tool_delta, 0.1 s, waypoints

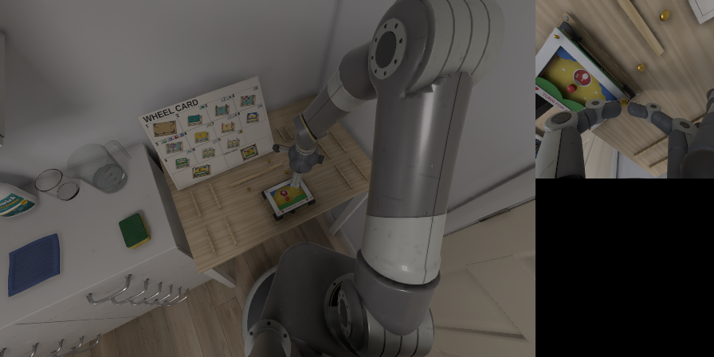R 115 801 437, 0 100 0, 32 0 95, 8, tips 0 -17 158, 30 124 157, 0 14 160, -30 125 157. Base. Head 20 62. Camera 860, 0 88 47, 100 0 0

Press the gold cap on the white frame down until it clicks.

R500501501500500499492t500506497i500497503m500490495r500497503 B500500500 E498500
